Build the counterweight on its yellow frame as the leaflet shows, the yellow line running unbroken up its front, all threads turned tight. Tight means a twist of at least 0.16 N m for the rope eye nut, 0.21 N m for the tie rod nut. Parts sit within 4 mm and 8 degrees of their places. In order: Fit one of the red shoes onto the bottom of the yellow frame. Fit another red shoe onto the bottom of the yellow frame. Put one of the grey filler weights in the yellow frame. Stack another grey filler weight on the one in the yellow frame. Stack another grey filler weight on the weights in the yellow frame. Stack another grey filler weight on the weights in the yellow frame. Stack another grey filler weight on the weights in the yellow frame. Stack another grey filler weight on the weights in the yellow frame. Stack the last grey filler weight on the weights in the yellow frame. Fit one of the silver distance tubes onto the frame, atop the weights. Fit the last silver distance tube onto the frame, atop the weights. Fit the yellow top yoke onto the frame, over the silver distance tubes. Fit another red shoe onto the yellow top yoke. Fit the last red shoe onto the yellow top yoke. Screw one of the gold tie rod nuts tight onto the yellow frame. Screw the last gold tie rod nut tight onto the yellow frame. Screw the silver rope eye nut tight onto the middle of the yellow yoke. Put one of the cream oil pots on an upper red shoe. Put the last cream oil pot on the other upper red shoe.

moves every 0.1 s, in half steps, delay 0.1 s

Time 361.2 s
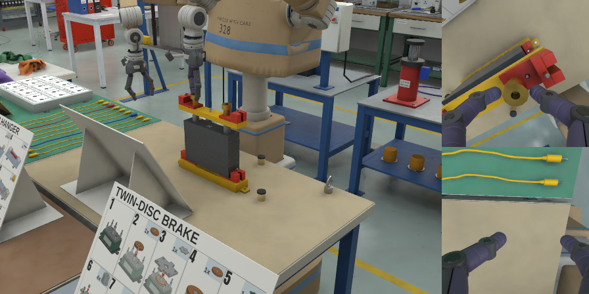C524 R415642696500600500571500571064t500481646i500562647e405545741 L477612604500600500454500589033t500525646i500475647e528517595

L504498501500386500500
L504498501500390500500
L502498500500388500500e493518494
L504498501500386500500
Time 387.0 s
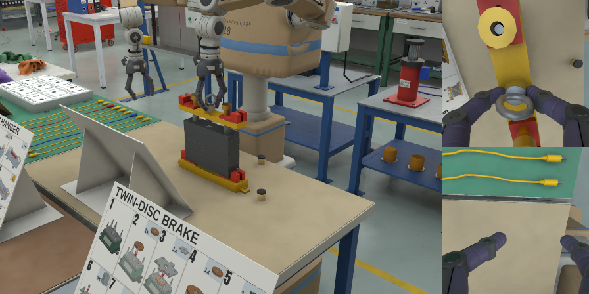C524 R415642696500600500571500571064t500481646i500562647e405545741 L490617592500600500581500559019t500518646i500482646e539529577

L504496501500560500500t500481491i500528486e496486509
L504496501500590500500t500488495i500519492
L504496501500608500500
L504496501500618500500t500486495i500522491e496484511
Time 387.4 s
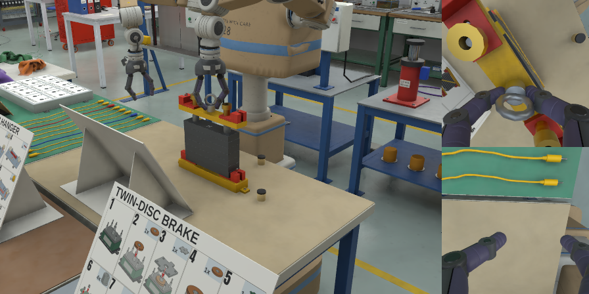C524 R415642696500600500571500571064t500481646i500562647e405545741 L490617592500600500600500504019t500518646i500482646e539526579

L504496501500618500500t500483493i500526488
L504496501500620500500t500480491i500530485e495480515
L504496501500620500500t500477489i500533482
L504496501500620500500t500475487i500537479
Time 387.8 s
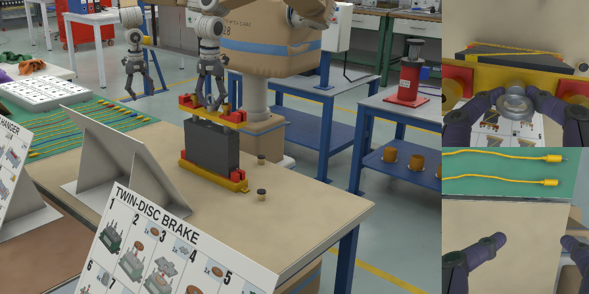C524 R415642696500600500571500571064t500481646i500562647e405545741 L490617592500600500568500426018t500518646i500483646e539522581

L504496501500618500500t500472485i500540476e495482515
L504496501500622500500
L504496501500618502500e496492507
L504496501500618502500
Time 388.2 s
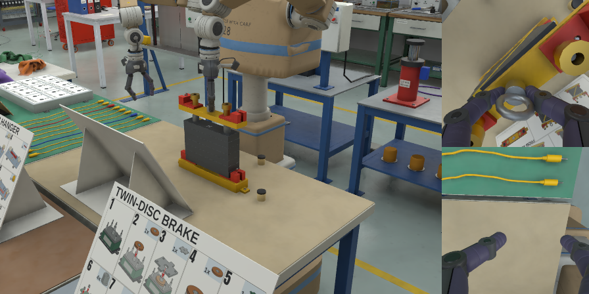C524 R415642696500600500571500571064t500481646i500562647e405545741 L490617592500600500488500401018t500518645i500483646e538519584

L504496501500620500500e498502502
L504496501498620500500
L504496501500618500500e498504500
L504496501500620502500
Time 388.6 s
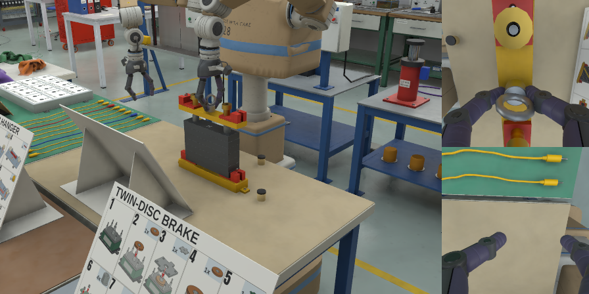C524 R415642696500600500571500571064t500481646i500562647e405545741 L490617592500600500416501445018t500518645i500483646e538518584

L504496501500620502500e498504498
L504496501500618502500
L504496501500616500500e496504499
L504496501500618500500
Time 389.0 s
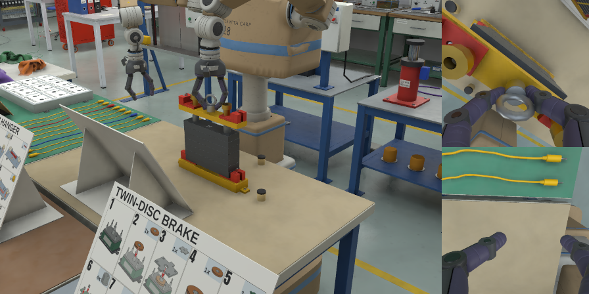C524 R415642696500600500571500571064t500481646i500562647e405545741 L490617592500600500404500529018t500518645i500483646e538518584

L504496501500618500500e498504500
L504496501500622502500
L504496501500618502500e498504498
L504496501500620500500
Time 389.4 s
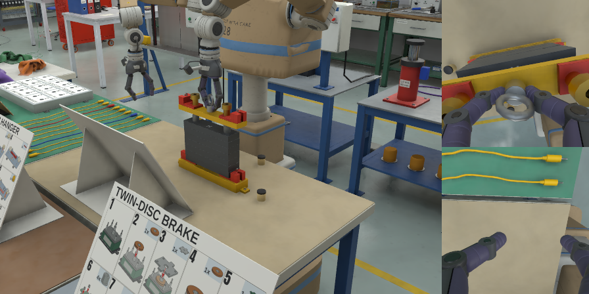C524 R416642696500600500571500571064t500481646i500562647e405545741 L490617592500600500460500591018t500517645i500483646e538518584

L502496500500620500500
L504496501500618500500
L504496501502610500500
L504496501502572500500
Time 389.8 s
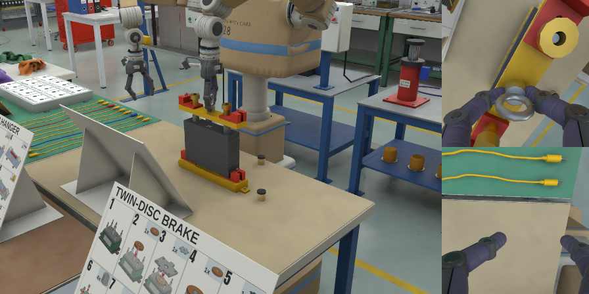C524 R415642696500600500571500571064t500481646i500562647e405545741 L490617592500600500542500591018t500517645i500483646e537516587

hold
Lt500475487i500537479
L502496500500500500500t500481492i500529486
Lt500487495i500520492
Lt500491497i500514495
L504496501t500497499i500505499
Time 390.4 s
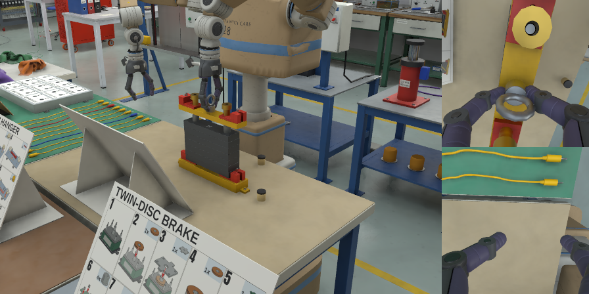C524 R415642696500600500571500571064t500481646i500562647e405545741 L490617592500600500553500585020t500519646i500482647e537515587

Lt500500499i500499500
L504496501500502500500t500502500i500498500
L504498501500498500500t500503499i500497499
L504498501500472500500
L502498498500442500500t500501500
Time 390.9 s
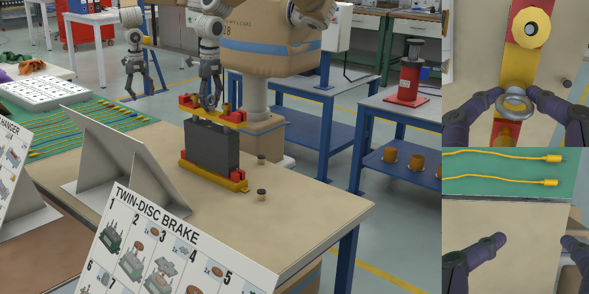C524 R415642696500600500571500571064t500481646i500562647e405545741 L490617592500600500547500588026t500522645i500479646e537515587

L502498498500412500500t500501500i500498500
L504498499500394500500t500501501
L504498501500384502500
L504498501500382502500t500501501
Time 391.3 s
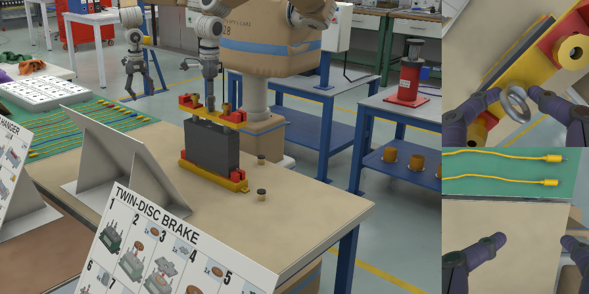C524 R415642696500600500571500571064t500481646i500562647e405545741 L490617592500600500476500597029t500523646i500477646e538519583

L504498501500380500500t500501500
L502498500500380500500e497516493
L502498500500380500500
L504498501500382500500
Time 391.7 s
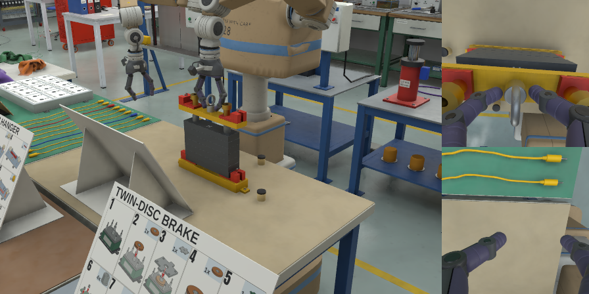C524 R415642696500600500571500571064t500481646i500562647e405545741 L490617592500600500410500543030t500524646i500477646e539523581

L504498499500382500500
L504498499500380500500
L504498501500382500500
L504498501500380500500e497514495
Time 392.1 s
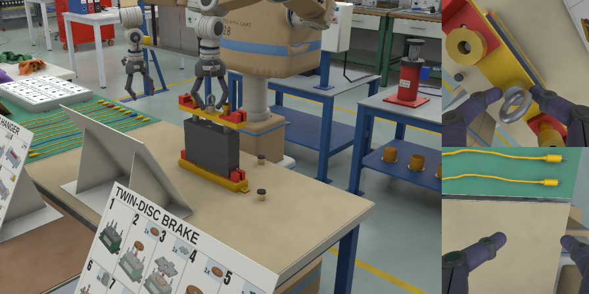C524 R415642696500600500571500571064t500481646i500562647e405545741 L490617592500600500408500460030t500524646i500477646e539527578

L504498501500380500500e496502501
L504498501500380500500
L504498501500382500500e497496503
L504498501500378500500
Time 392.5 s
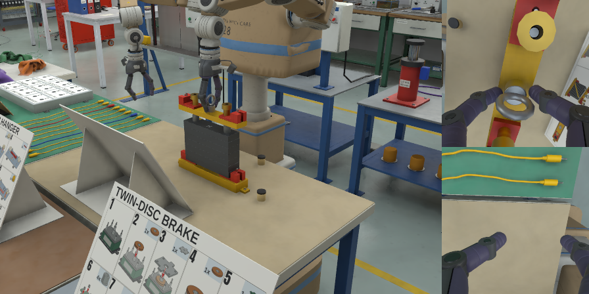C524 R415642696500600500571500571064t500481646i500562647e405545741 L490617592500600500472500404030t500524646i500477646e539528578

L504496501500382500500e498504500
L504498501502380500500e498500502
L504498501502378500500
L502498500500382500500e498500502
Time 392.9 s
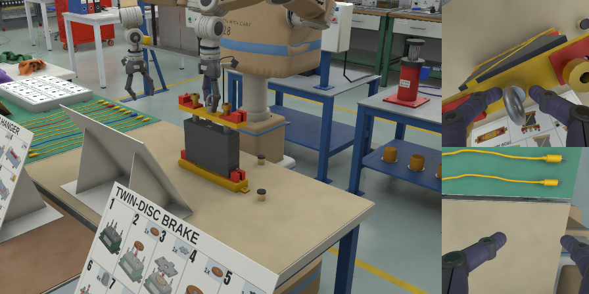C524 R415642696500600500571500571064t500481646i500562647e405545741 L490617592500600500555500416030t500524646i500477646e539528578

L502498500500380500500
L504498501500380500500e497498503
L504498501500380500500e500496502
L504498501500380500500
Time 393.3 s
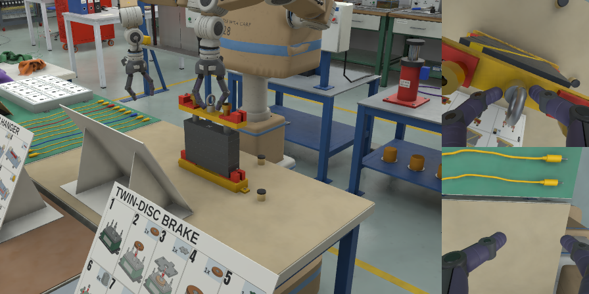C524 R415642696500600500571500571064t500481646i500562647e405545741 L490617592500600500599500488030t500524646i500477646e539527578

L502496500500380502500e498504500
L504498499500390500500e498500502
L504498501500428500500
hold
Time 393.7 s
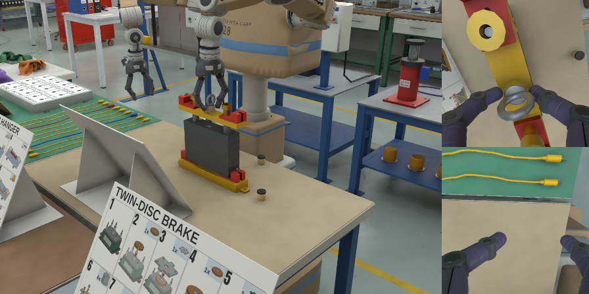C524 R415642696500600500571500571064t500481646i500562647e405545741 L490617592500600500582500558030t500524646i500477646e539528578

hold
L504498499500500500500
Lt500495500i500505500
Lt500497499i500503499
L504498501500498502500t500488496i500517494
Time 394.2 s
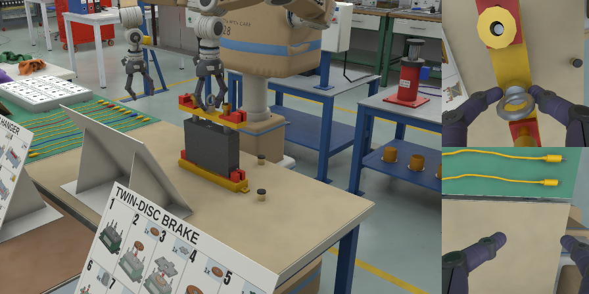C524 R415642696500600500571500571064t500481646i500562647e405545741 L490617592500600500580500559024t500521646i500480646e539528578

Lt500496500i500504500
L504496501500498500500t500496499i500507498
Lt500485494i500522491
L502498500500506500500t500475487i500537479
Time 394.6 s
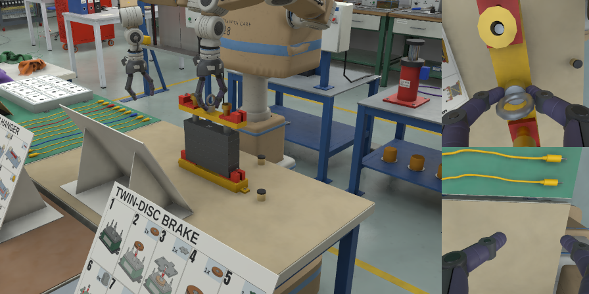C524 R415642696500600500571500571064t500481646i500562647e405545741 L490617592500600500580500561020t500519645i500482646e539528578

L504498501500530500500t500474486i500538477
L504496501500558500500t500473486i500538477
L504496501500588500500i500538478e498484510
L504496501500608500500
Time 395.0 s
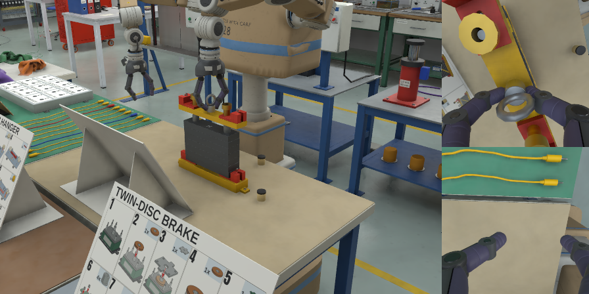C524 R415642696500600500571500571064t500481646i500562647e405545741 L490617592500600500597500526018t500517645i500483645e539527579

L504494501500618500500
L504496501500618500500e497480512
L504496501500620500500
L504496501500620500500
